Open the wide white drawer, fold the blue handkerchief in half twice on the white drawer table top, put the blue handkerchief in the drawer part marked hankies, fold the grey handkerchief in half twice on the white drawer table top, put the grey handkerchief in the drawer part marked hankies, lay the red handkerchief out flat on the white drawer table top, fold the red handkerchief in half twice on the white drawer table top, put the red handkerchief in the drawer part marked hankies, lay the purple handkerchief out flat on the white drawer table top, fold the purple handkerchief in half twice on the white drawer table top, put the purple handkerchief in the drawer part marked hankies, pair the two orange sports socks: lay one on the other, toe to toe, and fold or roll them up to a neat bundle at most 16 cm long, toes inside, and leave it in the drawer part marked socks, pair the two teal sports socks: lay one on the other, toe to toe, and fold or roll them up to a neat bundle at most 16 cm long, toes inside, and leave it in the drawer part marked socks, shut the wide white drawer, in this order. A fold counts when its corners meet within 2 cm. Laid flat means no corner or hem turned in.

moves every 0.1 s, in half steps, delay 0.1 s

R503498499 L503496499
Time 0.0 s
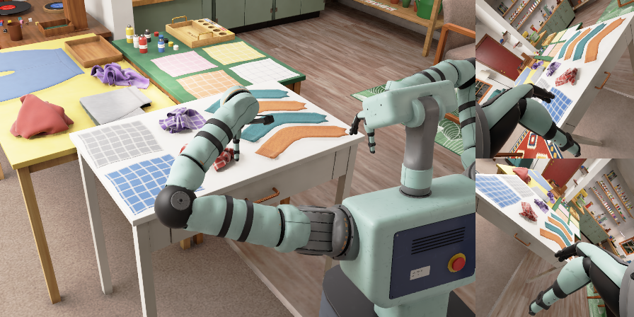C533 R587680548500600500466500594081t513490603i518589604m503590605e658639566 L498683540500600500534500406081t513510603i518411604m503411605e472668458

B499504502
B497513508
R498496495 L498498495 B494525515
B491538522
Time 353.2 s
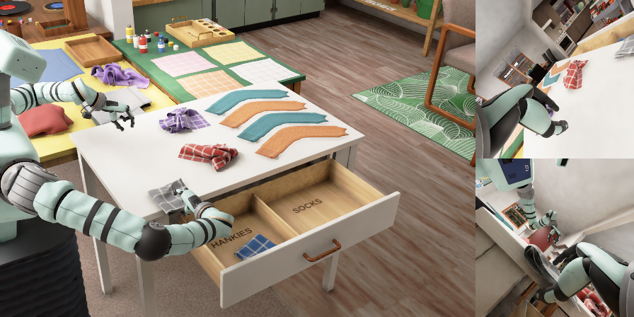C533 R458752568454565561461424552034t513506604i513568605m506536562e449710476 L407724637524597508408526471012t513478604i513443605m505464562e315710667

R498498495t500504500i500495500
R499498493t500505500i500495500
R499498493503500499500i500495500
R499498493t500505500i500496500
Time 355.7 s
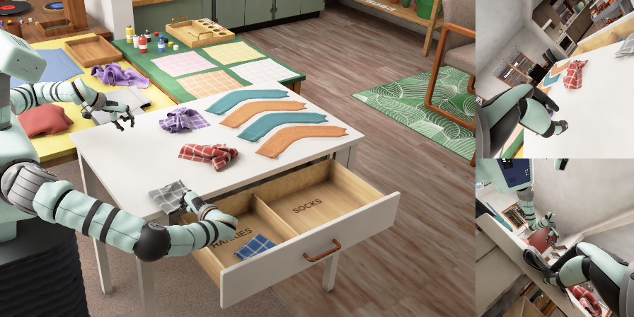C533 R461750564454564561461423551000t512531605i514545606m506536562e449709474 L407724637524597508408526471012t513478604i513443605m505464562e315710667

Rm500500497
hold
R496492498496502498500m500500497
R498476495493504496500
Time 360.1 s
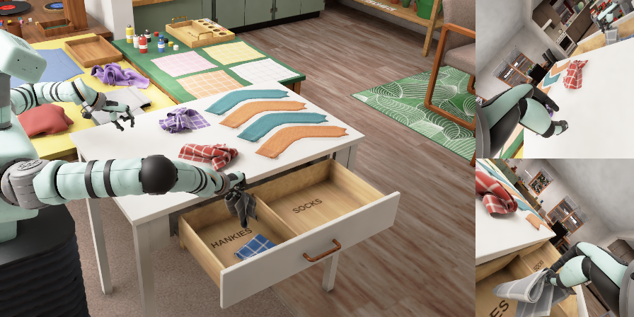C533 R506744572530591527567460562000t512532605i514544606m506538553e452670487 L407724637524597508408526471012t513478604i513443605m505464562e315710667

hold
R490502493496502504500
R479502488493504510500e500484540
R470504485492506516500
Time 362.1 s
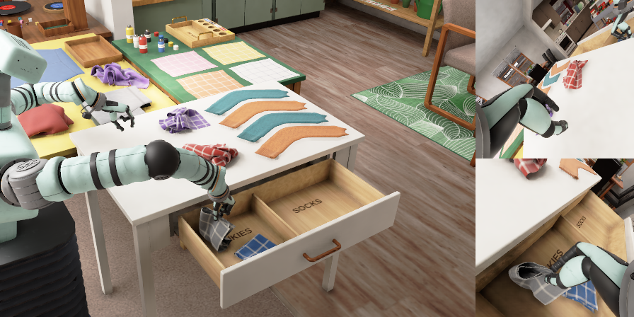C533 R489764565468595495578529556000t511532605i514544606m506538553e452668501 L407724637524597508408526471012t513478604i513443605m505464562e315710667

R511534510496500503500
R512534508499500502500
R513534506499498502500
R513534506497498501500
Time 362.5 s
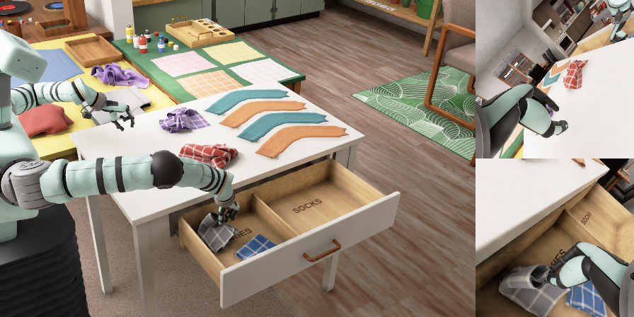C533 R493772568465593493577533555000t511532605i514544606m506538553e454678505 L407724637524597508408526471012t513478604i513443605m505464562e315710667

R513532509
R513530511
R511526510
R508520506
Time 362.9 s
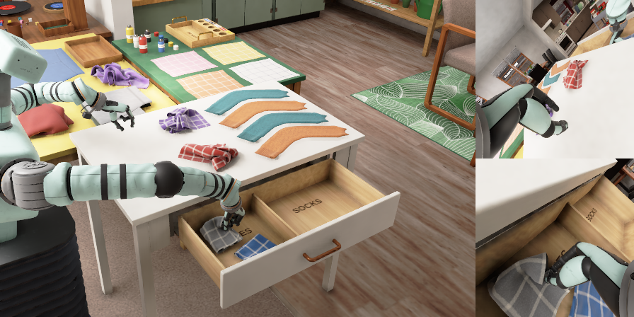C533 R498780571464593492576534555000t511532605i514544606m506538553e453691510 L407724637524597508408526471012t513478604i513443605m505464562e315710667

R504512502500500500500
R498504499
hold
hold
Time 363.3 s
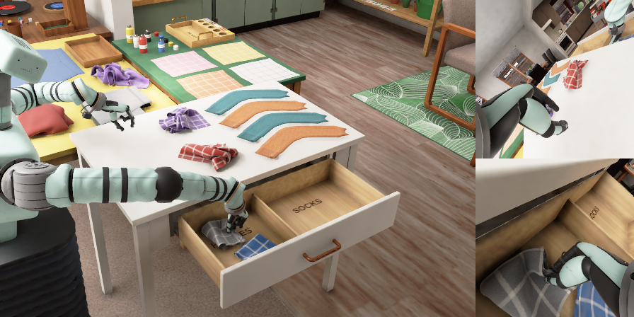C533 R499782572463593492576535555000t511532605i514544606m506538553e453695512 L407724637524597508408526471012t513478604i513443605m505464562e315710667

hold
R493496496
hold
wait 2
R498496499500500496500
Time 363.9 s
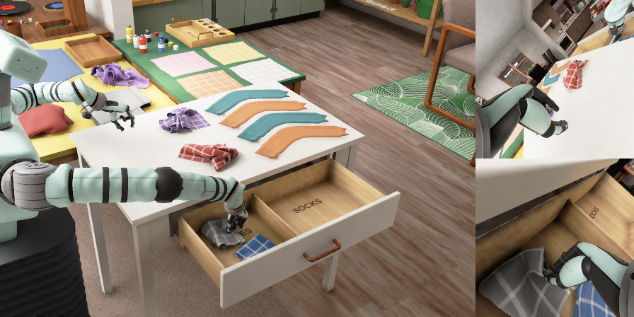C533 R499782572463593492576535555000t511532605i514544606m506538553e452695512 L407724637524597508408526471012t513478604i513443605m505464562e315710667

R504496500
R506498501502500496500
R505498503502502496500
R504496502503502495500
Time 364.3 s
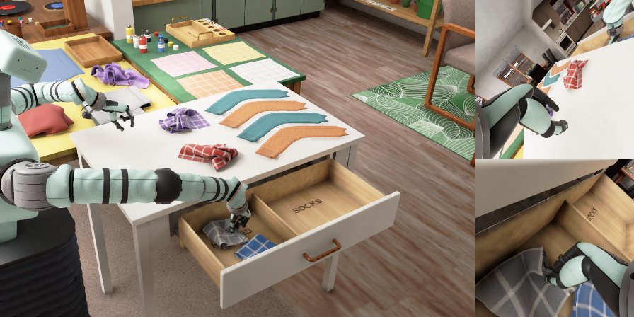C533 R502783573465593493577533555000t511532605i514544606m506538553e452697514 L407724637524597508408526471012t513478604i513443605m505464562e315710667

R503496499
hold
hold
hold
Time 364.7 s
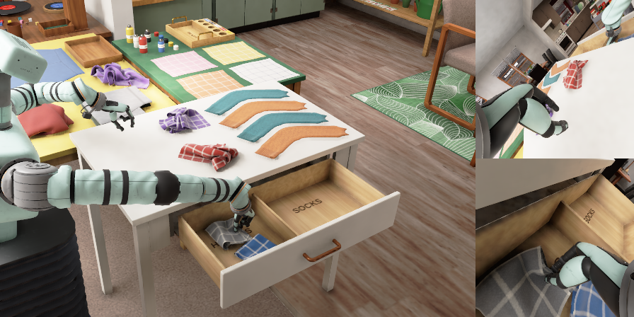C533 R505783574466594494577531555000t511532605i514544606m506538553e451700517 L407724637524597508408526471012t513478604i513443605m505464562e315710667

R491492496500500496500
R495492497503500495500t503514495i503485494m500500501
R494492499504500493500t502503498i501498498m500499505
R492490498504500493500t501492500i499510500m500501506
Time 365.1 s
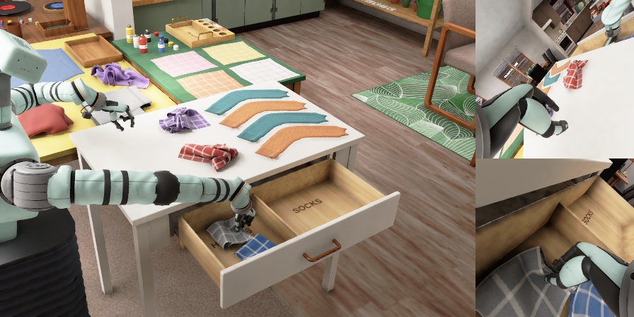C533 R506783575468595495578529555000t511532605i514544606m506537553e450701517 L407724637524597508408526471012t513478604i513443605m505464562e315710667

R494490499504500493500t501489500i499515500m500499508
R494490499504500493500t501487500i499514499m500499504
R494490499504500493500t500493500i499507500m500499503
R494490499504500493500t500498500i500501500
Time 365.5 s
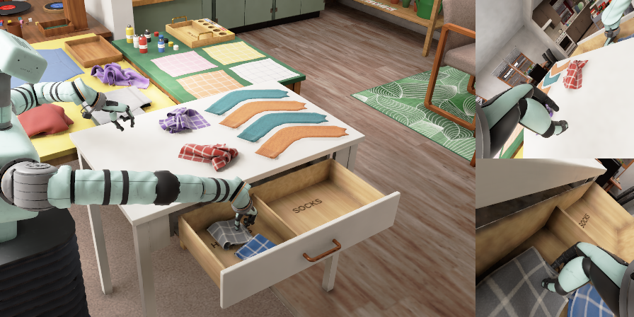C533 R508783576472596498579524556013t513521604i513558605m506536561e450701517 L407724637524597508408526471012t513478604i513443605m505464562e315710667

R494490499504502493500
R492488498504502493500
R492486498504500493500
R493488496504500493500
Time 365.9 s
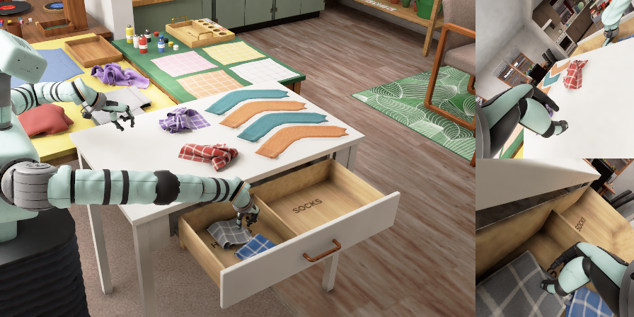C533 R510782578477597500581519556014t513521605i513558605m506536562e450701517 L407724637524597508408526471012t513478604i513443605m505464562e315710667

hold
hold
R485492495
hold
hold
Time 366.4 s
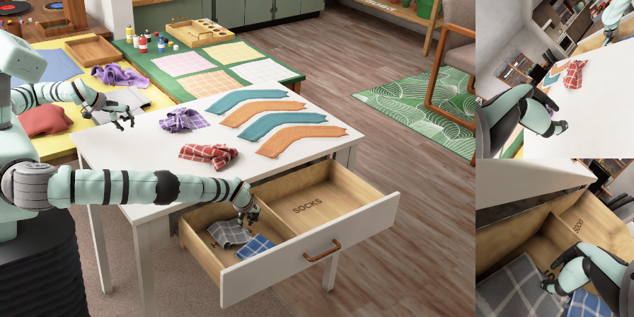C533 R511782578478598502581517556014t513521605i513558605m506536562e450701517 L407724637524597508408526471012t513478604i513443605m505464562e315710667

hold
hold
R484490492
hold
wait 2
